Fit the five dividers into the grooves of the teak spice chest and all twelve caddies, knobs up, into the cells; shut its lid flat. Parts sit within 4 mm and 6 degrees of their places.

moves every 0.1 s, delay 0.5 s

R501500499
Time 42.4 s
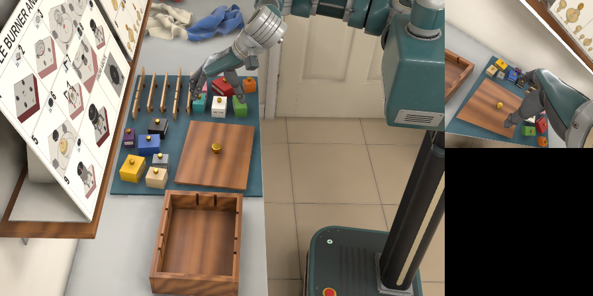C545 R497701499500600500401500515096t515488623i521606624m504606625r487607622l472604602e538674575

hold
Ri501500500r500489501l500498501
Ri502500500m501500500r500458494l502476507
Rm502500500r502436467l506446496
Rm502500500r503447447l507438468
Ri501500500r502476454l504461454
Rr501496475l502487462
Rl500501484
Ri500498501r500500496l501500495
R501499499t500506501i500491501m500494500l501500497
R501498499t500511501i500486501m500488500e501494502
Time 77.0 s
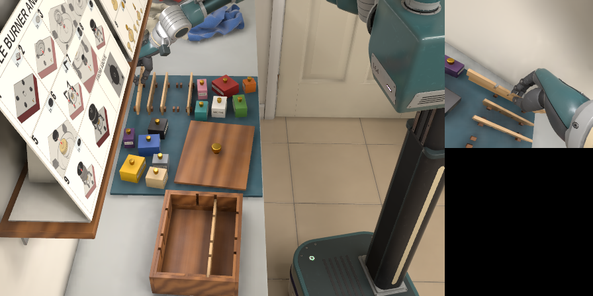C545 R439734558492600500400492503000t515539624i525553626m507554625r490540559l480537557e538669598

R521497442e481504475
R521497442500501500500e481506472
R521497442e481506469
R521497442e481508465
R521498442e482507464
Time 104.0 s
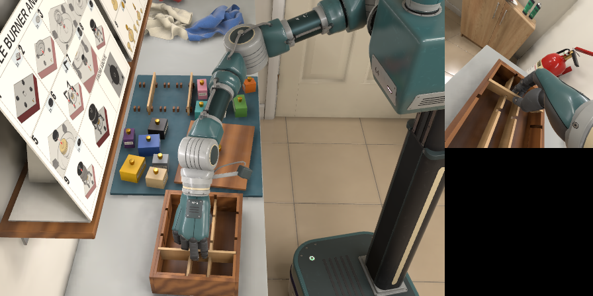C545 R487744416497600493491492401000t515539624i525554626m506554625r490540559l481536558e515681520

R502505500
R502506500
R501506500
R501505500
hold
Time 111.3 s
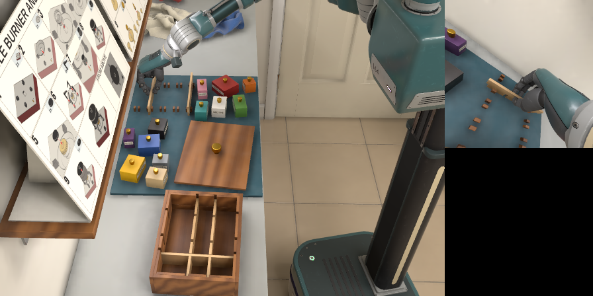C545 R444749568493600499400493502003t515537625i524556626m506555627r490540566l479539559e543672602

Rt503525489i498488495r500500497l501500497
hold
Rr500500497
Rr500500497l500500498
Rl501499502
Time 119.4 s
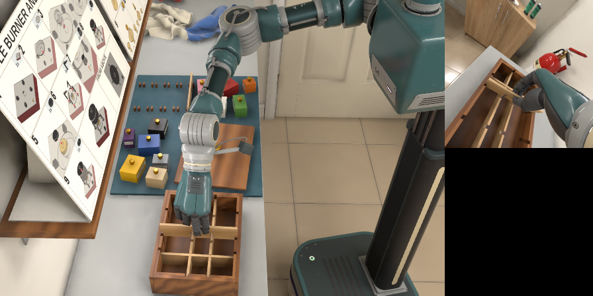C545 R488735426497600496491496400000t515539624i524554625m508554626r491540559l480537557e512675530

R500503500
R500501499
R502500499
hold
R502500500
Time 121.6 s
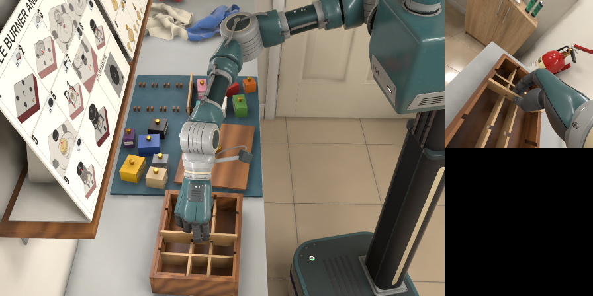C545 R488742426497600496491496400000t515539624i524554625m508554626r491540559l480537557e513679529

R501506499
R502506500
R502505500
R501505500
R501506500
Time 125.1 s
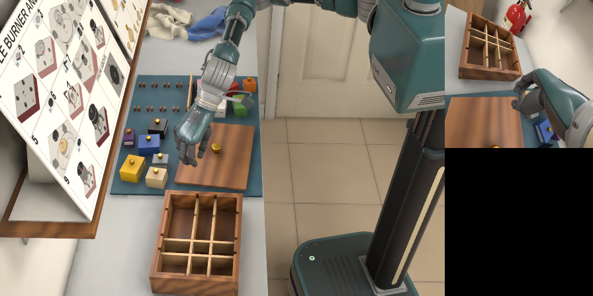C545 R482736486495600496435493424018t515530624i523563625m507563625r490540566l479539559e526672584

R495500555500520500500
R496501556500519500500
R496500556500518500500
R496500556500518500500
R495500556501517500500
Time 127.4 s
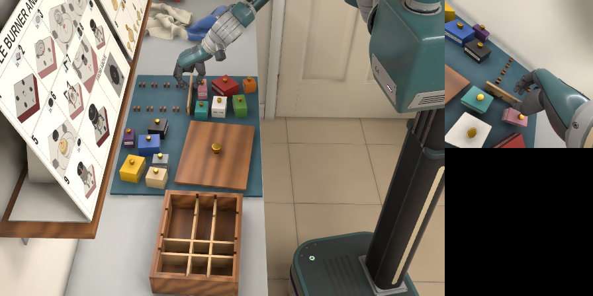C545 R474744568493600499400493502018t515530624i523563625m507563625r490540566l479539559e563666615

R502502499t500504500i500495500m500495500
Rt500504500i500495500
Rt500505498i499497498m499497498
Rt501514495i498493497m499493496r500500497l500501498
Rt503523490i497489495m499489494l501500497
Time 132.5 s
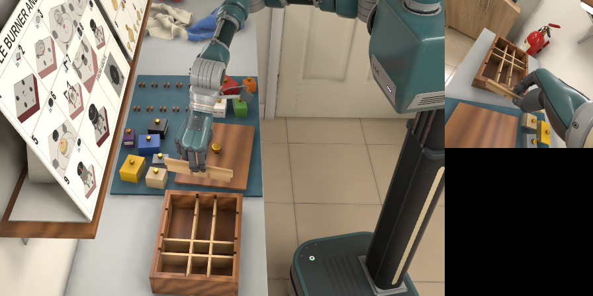C545 R486730466497600494473494404000t516538624i525553625m508554625r491540559l480536558e518669570

R502503497500499501500
hold
hold
hold
hold
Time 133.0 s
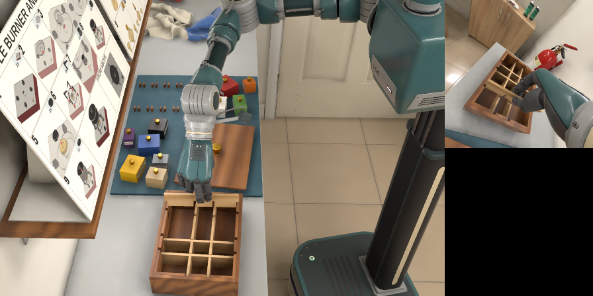C545 R489732445499600494492494400000t516538624i525553625m508554625r491540559l480536558e513672550

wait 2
R501500498501501500500
R501502497504504500500
R501503497504504501500
R501503498
R501503499
R501504499
R501506499
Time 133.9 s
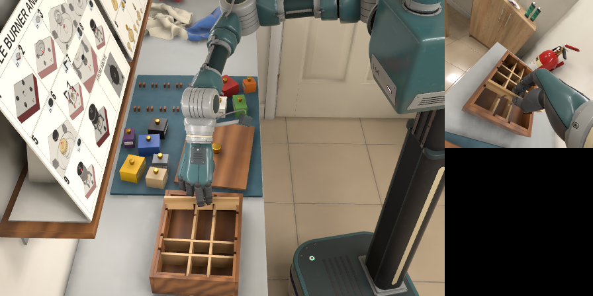C545 R489733445498600494492494400000t516538624i525553625m508554625r491540559l480536558e512672549

R502506499
R502506499
R501506499
R501506500
R501505500
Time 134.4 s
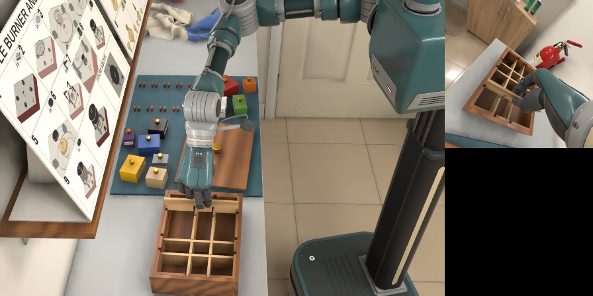C545 R489735444497600497489497401000t516538624i525553625m508554625r491540559l480536558e512672547

R500503500
R501501499
R502500499
R503500499
R501500500
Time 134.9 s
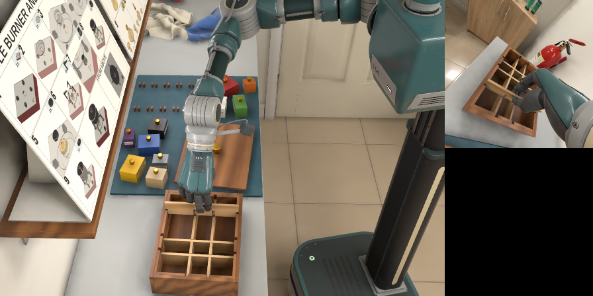C545 R489738444497600497489497401000t516538624i525553625m508554625r491540559l480536558e513674547

hold
R501500499
hold
R502500499
R501500500
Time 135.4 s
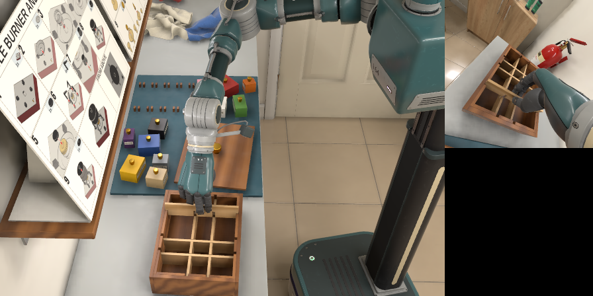C545 R489739444497600497489497401000t516538624i525553625m508554625r491540559l480536558e513674547

hold
R501501499
R502502499
R502503499
R502505499
R501506499
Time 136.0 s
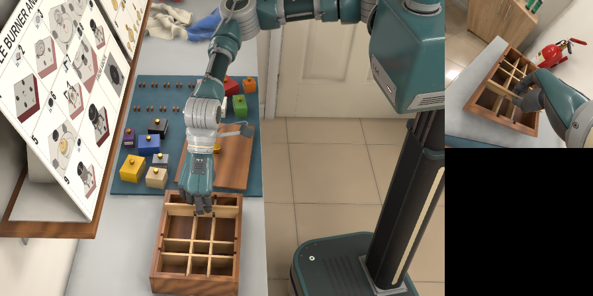C545 R489739444497600497489497401000t516538624i525553625m508554625r491540559l480536558e513675547

R501506499
R501505500
R502506500
R501506500
R501506499
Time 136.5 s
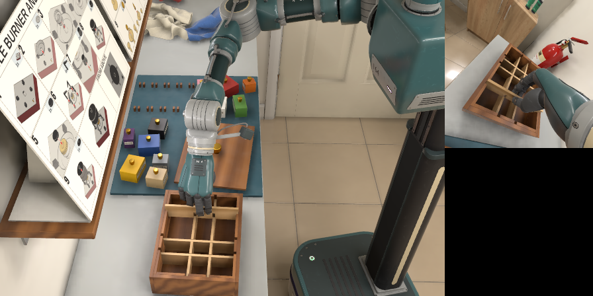C545 R489741444497600497489497401000t516538624i525553625m508554625r491540559l480536558e513675547

R501506499
R502506499
R502506499
R502505499
R501506499
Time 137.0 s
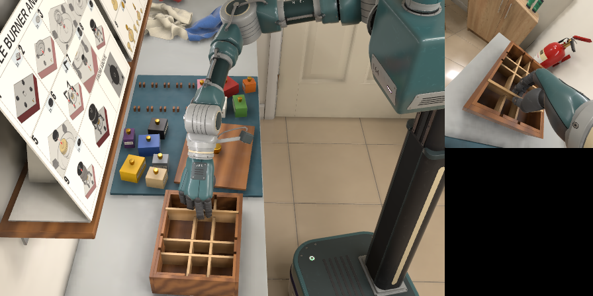C545 R489744444497600497489497401000t516538624i525553625m508554625r491540559l480536558e513678546

R501506499e500500498
R501505500
R501502500
hold
hold
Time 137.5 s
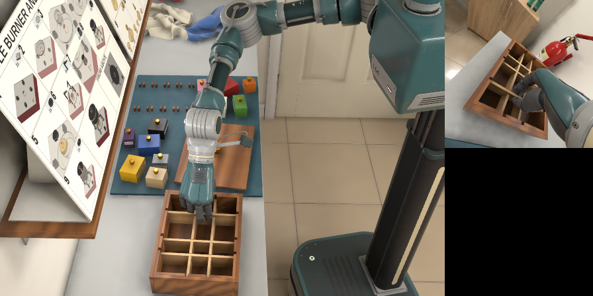C545 R489747444497600497489497401000t516538624i525553625m508554625r491540559l480536558e514679546

hold
hold
hold
R501500499t501512496i498494498m499494497l500499501
R501499499t500499500i500499500m500499500l500500501
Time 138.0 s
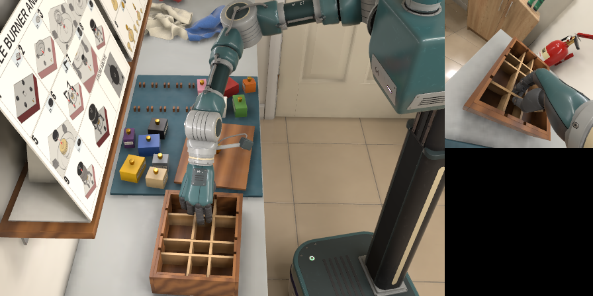C545 R489749444497600497489497401000t516538624i525553625m508554625r491540559l480536558e514679545

R501497499i500501500m500501500l500501500
R501493499t500499500i500502500m500502500l500501499
R502484499t500499499i500502499m500502499
R502475501t500498500i500503500m500503500l501500500
R504470512500498500500t500492500i500509500m500508500r500500502l500501501
R506471525500496500500t500494500i499509500m499508500r500500504
R510482541500492499500i499506500r500499504
R512492551500490499500m499502500r500500502l500501501e511496546
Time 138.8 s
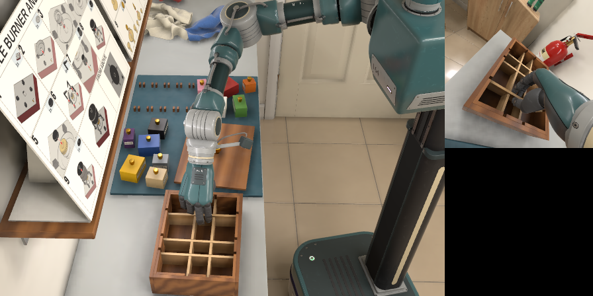C545 R488747444497600497489497401005t516536624i525555626m508556625r491540559l479537558e514679546

R513500556501488499500m499500500r500500502
R513500556501487500500r500500502l500501501
R514501556500486499500
R514501557500486499500r499500502
R514502557500485499500e524500540
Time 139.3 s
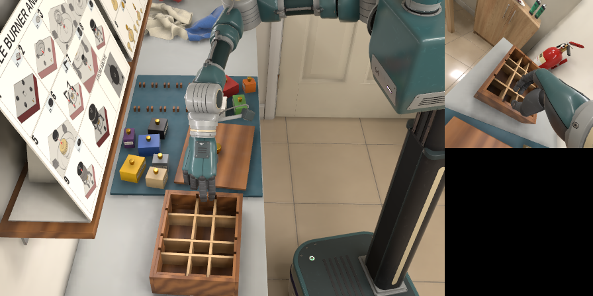C545 R491735456498600497497497400020t515529624i524564625m507564625r491540562l479538559e514673556

R513502556500484499500e524497536
R513501556500484499500
R513501557501484499500
R514501557501485499500
R513501557501485499500
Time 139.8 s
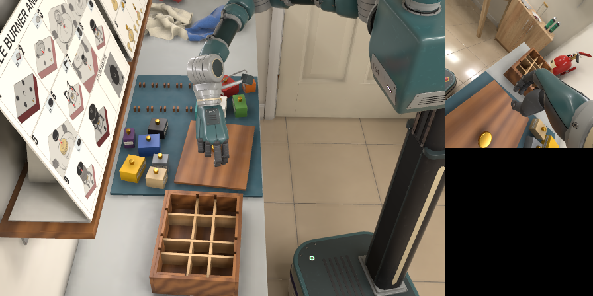C545 R497736485498600497519497402020t516529624i524564625m506564625r490540565l479539560e524673580

R513501556500485499500
R513502556500485499500e523490521
R513501557501486499500e524490520
R513501556501487499500e524491518
R513502553501489499500
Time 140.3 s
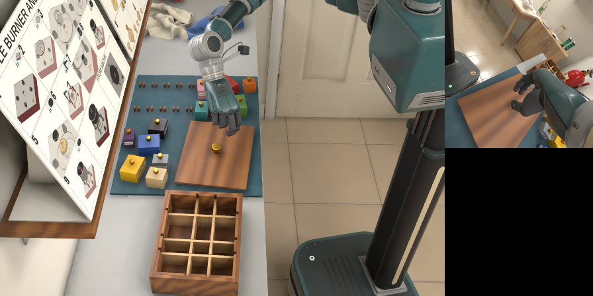C545 R504736513500600497544497410020t516529624i524564625m506564625r490540565l479539560e537672597

R511504547500491499500
R508508536501493499500
R506511524501495499500
R504508511
R502503503
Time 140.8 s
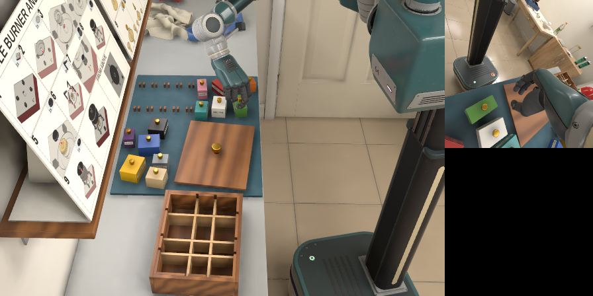C545 R510737542501600497564497423020t516529624i524564625m506564625r490540565l479539560e550668608

hold
hold
hold
hold
hold
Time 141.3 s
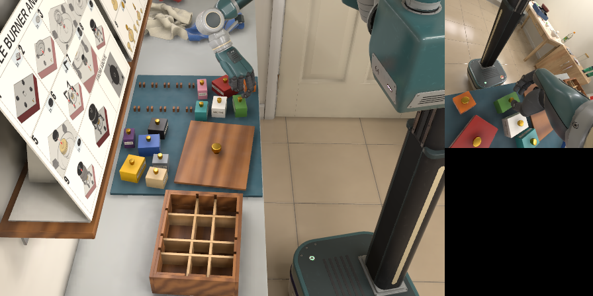C545 R513741556502600497571497429020t516529624i524564625m506564625r490540565l479539560e556667612

R499501501500500501500
R497503502
R498508501500500501500
R500512499
R501514499
R501511500
R501507500
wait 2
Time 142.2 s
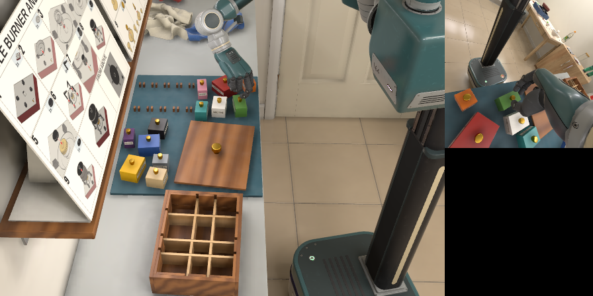C545 R512743556501600497571497429020t516529624i524564625m506564625r490540565l479539560e556668611

hold
hold
Rt499501500i500497500m500498500
Rt499503500i500494500m500496500
Rm500496501
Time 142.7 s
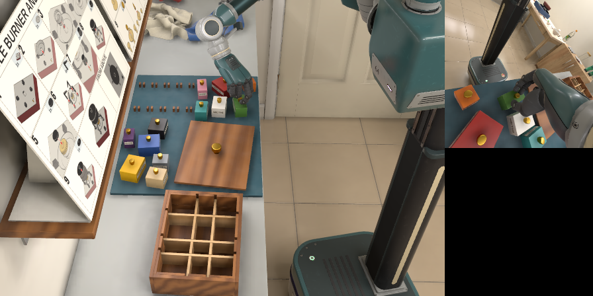C545 R512747556501600497571497429020t516529624i524564625m506564625r490540565l479539560e555669611

Rt500503501i500494500m500495501
Rt500503501i500494500m500495500
Rt500504500i499494499m500494499
Rt500505500i499494500m500493500
Rt500504499i499498499m500498499
Rt501509497i499496498m499497498r500501499l500501499
Rt502515495i498494497m499495496r500500497l501500497
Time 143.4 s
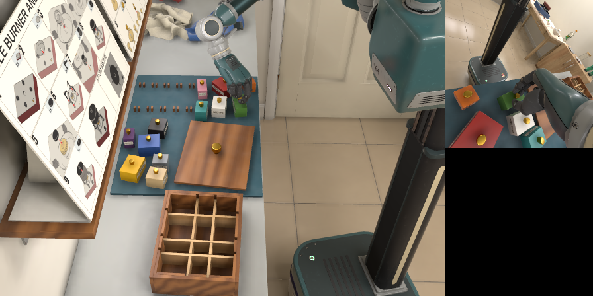C545 R512747556501600497571497429010t515533625i524557626m506558626r490540565l479539560e555669611

Rt502516494m499493496
Rt501515495i498493497m500492496r500500497l501501497
Rr500500497l501501497
Rt501513496i499492497
Rr500501497l500500498
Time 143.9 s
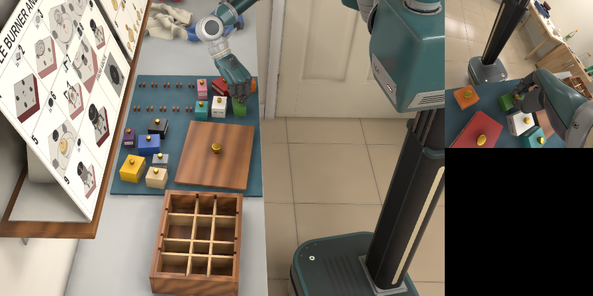C545 R512747556501600497571497429005t515535624i524554625m506556626r490540565l478539559e555669611

hold
Ri498494497m499494497r500500498l501499501
Rt501514495i498495498
Rr500500499
Rl501499501
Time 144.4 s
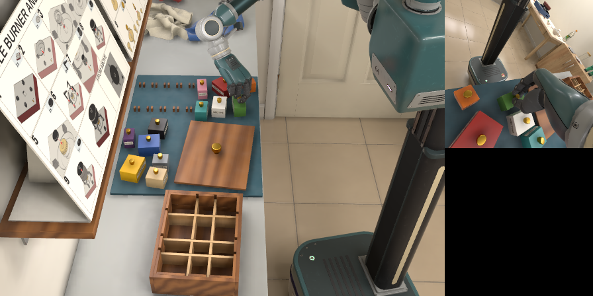C545 R512747556501600497571497429004t515536624i524553625m506556625r490540560l479540555e555669611

Rm500493497l501499501
hold
hold
hold
hold
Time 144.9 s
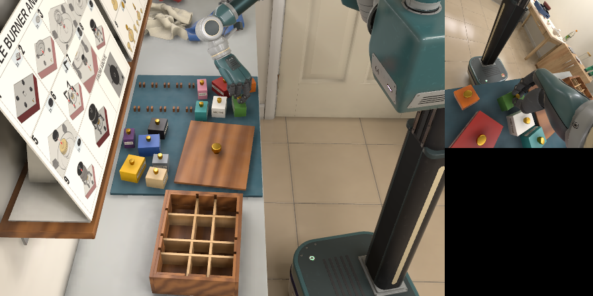C545 R512747556501600497571497429004t515536624i524553625m506556625r490540558l480538556e555669611

hold
R501489498
R501478495
R499467487500501501500
R497465478
R493471463500502500500
R491481451e474502484
R490490443500502500500e469504479
R490494442500503500500e467505475
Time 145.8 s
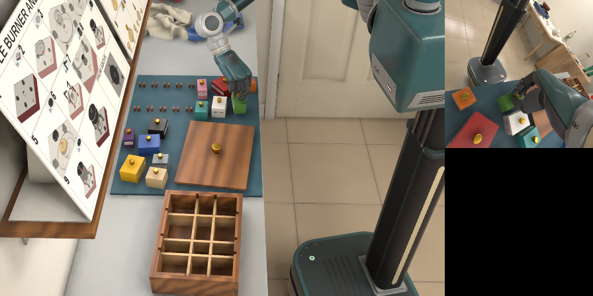C545 R511740554501600497570498429004t515536624i524553625m506557626r490540558l480538556e556667611

R491497442500503500500e468507473
R490497443500503500500e468507470
R490496443e469507467
R490496443499502501500e470507464
R490497442499503501500e472505463
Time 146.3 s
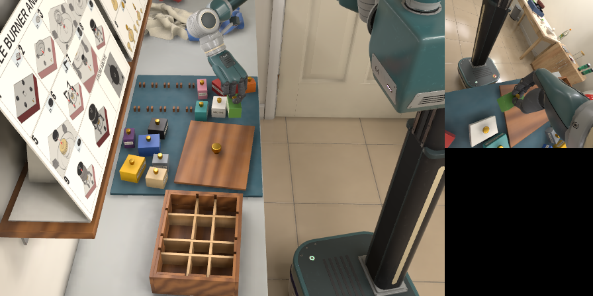C545 R507731531501600498568498427004t515536624i524553625m506557626r490540558l480538556e543668603

R490497442500503501500e473504460
R490497442500503501500e475503458
R490497442499503501500e478503457
R491497443499503500500e480503454
R491496443500503500500e482502451
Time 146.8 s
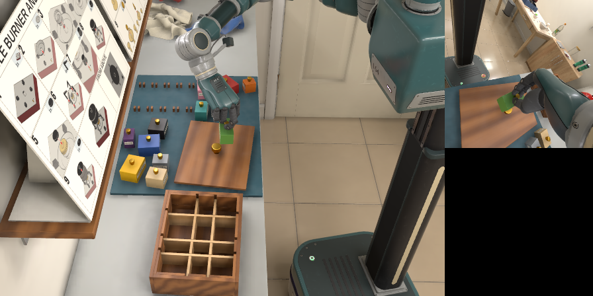C545 R501729502501600497565497424004t515536624i524553625m506557626r490540558l480538556e527671586

R490496442e485501449
R490497442500502501500e488501447
R490497442499502501500e491501445
R491497444499503501500e494499445
R492498449
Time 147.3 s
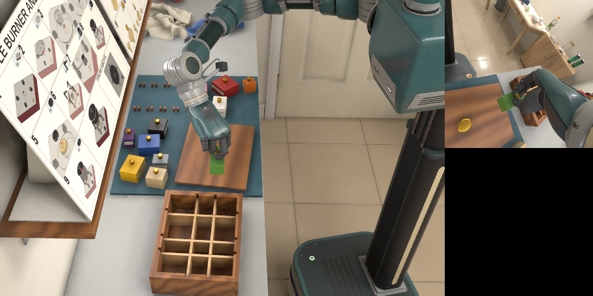C545 R496728476501600497561497421004t515536624i524553625m506557626r490540558l480538556e518672568

R493501456
R495506468500501501500
R497509479
R499507491
hold
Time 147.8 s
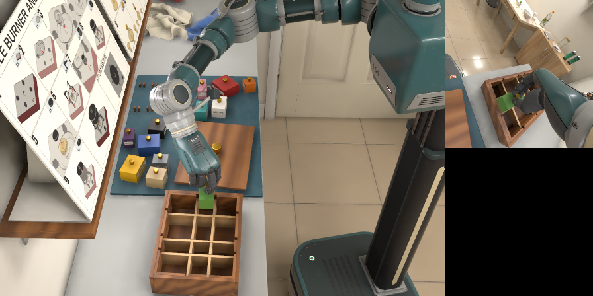C545 R490727448501600497558497419004t515536624i524553625m506557626r490540558l480538556e512672541

R501499500
hold
hold
hold
hold
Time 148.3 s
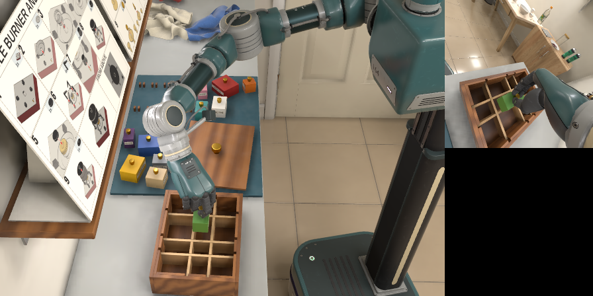C545 R488730436501600497557497418004t515536624i524553625m506557626r490540558l480538556e513674524

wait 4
R502501500498501499500
R502503500496501497500
R502505500496501496500
R502504500497501497500
R502504499
R501504499
R502505499
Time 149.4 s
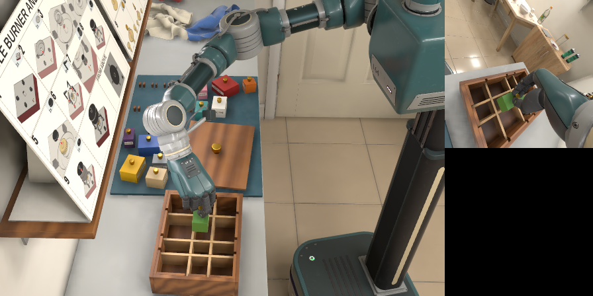C545 R488729436501600496557496418004t515536624i524553625m506557626r490540558l480538556e513674525

R502506500
R501506500
R501506500
R501505499
R502505499
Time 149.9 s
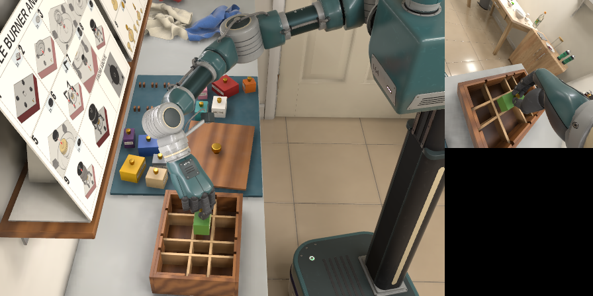C545 R488732436505600492556490417004t515536624i524553625m506557626r490540558l480538556e513677526

R502505500
R502506500
R501506500
R501506499
R501505499
